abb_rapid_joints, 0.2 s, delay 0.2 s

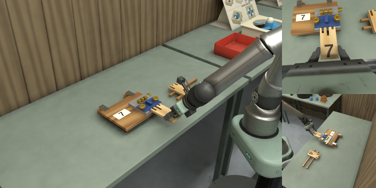R joints 93 -21 99 136 -34 27 95, 433 -33 891, 35 -52 -78, -83 -56 0, 59. Torso joints 395. Base. Camera 764 920 1641, -17 -82 -55, -98 21 0
MoveAbsJ [92.8,-20.8,99.2,136.3,-33.8,27.0,94.9], vmax, fine, tool0;
g_MoveTo 58.7;
Set_torso [395.3];
Set_base [0.0,0.0,0.0];

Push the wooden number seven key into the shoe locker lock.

MoveAbsJ [96.2,-22.9,101.9,136.7,-33.2,24.5,94.7], vmax, fine, tool0;
g_MoveTo 48.7;
Set_base [-0.1,-0.1,0.0];
